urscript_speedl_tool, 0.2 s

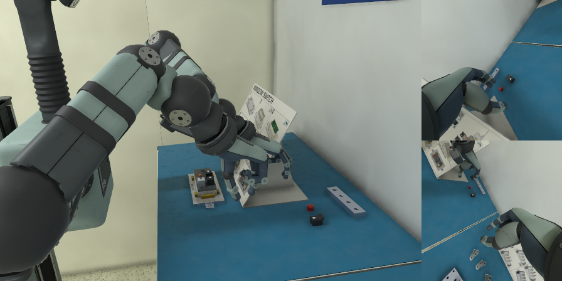R 40 285 512, 1 100 1, 88 -1 48, 8, tips 12 25 105, 13 54 105, 5 36 62, -8 34 55. L 130 382 759, 13 99 1, -99 13 -2, 46, tips 13 -10 104, 20 -69 105, 5 -68 106, -9 -33 56. Base. Camera 517, -2 35 94, 100 6 0

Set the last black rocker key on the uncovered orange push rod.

speedl(in_tool([0.000, 0.000, 0.000, 0.00, 0.00, 0.00]), a=5) # right
rq_move(230) # right
set_thumb([0.000, 0.000, 0.000]) # right
set_index([0.000, 0.000, 0.000]) # right
set_middle([0.000, 0.000, 0.000]) # right
set_ring([0.000, 0.000, 0.000]) # right
speedl(in_tool([0.033, -0.193, 0.129, 0.09, -0.02, -0.11]), a=5) # left
rq_move(111) # left
set_thumb([0.000, 0.000, 0.000]) # left
set_index([0.000, 0.000, 0.000]) # left
set_middle([0.000, 0.000, 0.000]) # left
set_ring([0.000, 0.000, 0.000]) # left
set_base([0.000, 0.000, 0.00])
